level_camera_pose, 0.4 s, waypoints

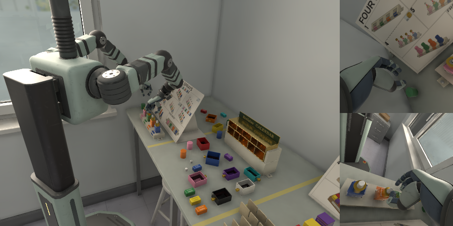R -86 605 1160, -1 99 -13, -100 0 8, 10, tips 14 23 90, 15 55 92, 5 37 61, -8 34 54. L -146 584 1400, 0 100 -1, -91 0 -42, 22, tips 12 -22 105, 20 -57 106, 5 -57 105, -8 -33 56. Base. Camera 708, 1 46 89, 100 -2 0
R479651540499599487400500508010t500500500i500500500m500500500r500500500 L464646600500600499409500458022t500500500i500500500m500500500r500500500 B500500500

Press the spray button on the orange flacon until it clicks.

R478651540500600499400500509010
